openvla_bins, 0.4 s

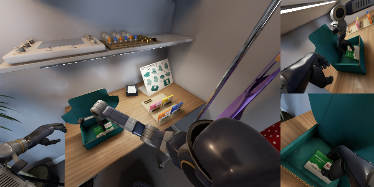R -257 239 653, 16 89 42, -58 -26 77, 27, tips 16 25 125, 21 67 126, 4 67 126, -12 67 122, -28 68 110. L -430 228 508, 11 49 86, -29 85 -44, 33, tips 14 -23 124, 21 -70 125, 4 -70 125, -13 -72 122, -28 -73 110. Base. Camera 651, 0 -77 -64

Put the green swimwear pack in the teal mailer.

124 135 144 156 117 141 126 127 129 128 128 130 128 128 130 128 128 130 128 129 130 127 128 128 128 128 128 128 85 128 128 128 128 128 128 128 128 128 128 128 128 128 128 128 128 128 128
